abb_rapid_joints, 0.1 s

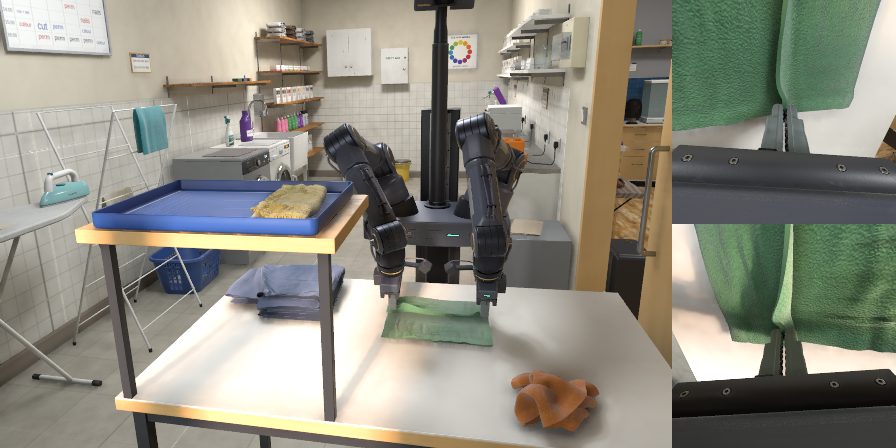R joints -1 72 14 69 -31 69 -60, 494 -83 832, -37 -1 -93, 93 1 -37, 3. L joints -22 75 -39 70 22 66 -97, 503 149 834, -36 0 -93, -93 -1 36, 3. Torso joints 589. Base. Camera 1798 93 1415, -94 -23 -27, -23 97 -3
T_ROB_R: MoveAbsJ [-1.2,72.4,13.6,69.1,-31.0,68.9,-59.5], vmax, fine, tool0;
T_ROB_R: g_MoveTo 2.9;
T_ROB_L: MoveAbsJ [-22.3,75.2,-38.7,70.2,21.7,66.1,-96.9], vmax, fine, tool0;
T_ROB_L: g_MoveTo 2.7;
Set_torso [589.2];
Set_base [0.0,0.0,0.0];

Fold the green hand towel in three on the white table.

T_ROB_R: MoveAbsJ [-0.9,73.1,13.7,68.4,-30.9,69.1,-60.0], vmax, fine, tool0;
T_ROB_R: g_MoveTo 4.1;
T_ROB_L: MoveAbsJ [-21.9,76.1,-38.5,69.1,21.6,66.7,-96.6], vmax, fine, tool0;
T_ROB_L: g_MoveTo 4.2;
Set_base [0.0,0.1,0.0];
